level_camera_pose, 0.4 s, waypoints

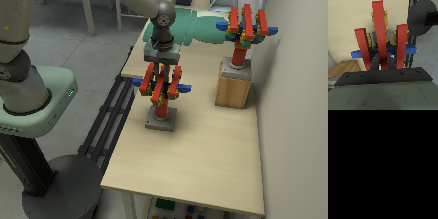R -3 557 723, -1 100 0, -98 -1 18, 19. Base. Camera 1524, 1 70 71, 100 -1 0
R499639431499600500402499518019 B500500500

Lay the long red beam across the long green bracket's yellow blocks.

R499639431499600500402499518031
